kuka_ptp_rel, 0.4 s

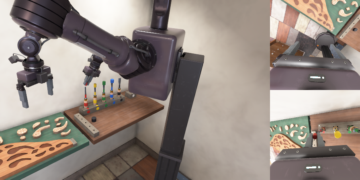R joints 67 54 -77 96 -60 -17 150, 565 -207 241, 35 21 -91, -39 -86 -34, 15. L joints 146 55 -143 116 -75 24 140, 427 307 400, 0 0 -100, 0 -100 0, 110. Torso joints 898. Base. Camera -122 764 765, 28 -86 -43, -93 -36 9

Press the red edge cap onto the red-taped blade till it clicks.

R: PTP_REL {A1 -0.19, A2 -0.20, A3 -0.10, A4 -0.41, A5 0.31, A6 -0.03, A7 -0.30}
R: GRIP(6.3)
L: PTP_REL {A1 -0.05, A2 -0.06, A3 0.01, A4 -0.07, A5 0.03, A6 0.03, A7 -0.01}
